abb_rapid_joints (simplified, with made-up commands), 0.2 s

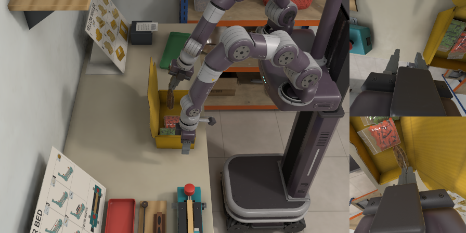R joints -26 29 37 82 -42 17 -23, 514 -12 160, 38 -2 -93, 93 -3 38, 4. L joints 13 43 17 97 3 19 -17, 469 282 115, 7 0 -100, -2 -100 0, 42. Torso joints 785. Base. Camera 532 1272 1344, -2 -68 -73, -100 2 0
T_ROB_R: MoveAbsJ [-26.2,29.5,36.5,81.9,-41.5,16.5,-23.4], v10, fine, tool0;
T_ROB_R: g_MoveTo 4.0;
T_ROB_L: MoveAbsJ [13.2,42.9,17.2,96.6,2.7,19.3,-16.9], v10, fine, tool0;
T_ROB_L: g_MoveTo 42.0;
Set_torso [784.8];
Set_base [0.0,0.0,0.0];

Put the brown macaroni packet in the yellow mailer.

T_ROB_R: g_MoveTo 0.0;
Set_base [-0.1,0.1,0.0];
